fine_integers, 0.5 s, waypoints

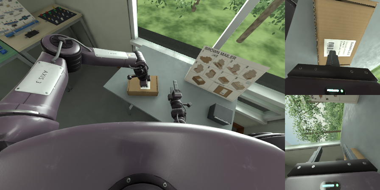R 483 -220 157, 100 -2 -6, -6 0 -100, 70. L 528 -26 107, 17 -17 -97, 98 -1 17, 0. Base. Head 0 63. Camera 120 -2 732, 45 0 -89, 0 -100 0
48272,-21950,15710,-12394,12714,-11954,6983,52843,-2622,10748,20734,20268,26,0,0,0,0,4,11009

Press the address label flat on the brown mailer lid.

48161,-21834,15785,-12393,12699,-11967,6983,53653,7237,16066,20670,20244,-10,6990,4,-1,0,18,10993
